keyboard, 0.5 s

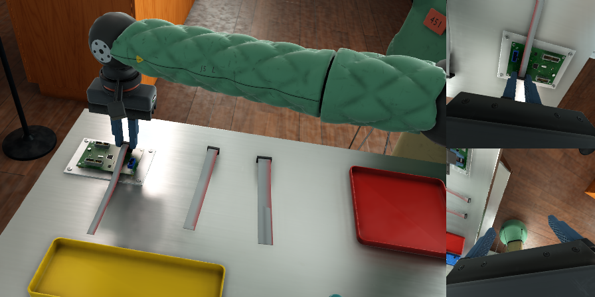R -58 278 886, 0 100 0, -51 0 86, 110. L -142 539 600, 0 100 -1, -99 0 13, 17. Camera 578, 6 67 74, 100 -8 0

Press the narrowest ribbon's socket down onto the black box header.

L> f11 x17
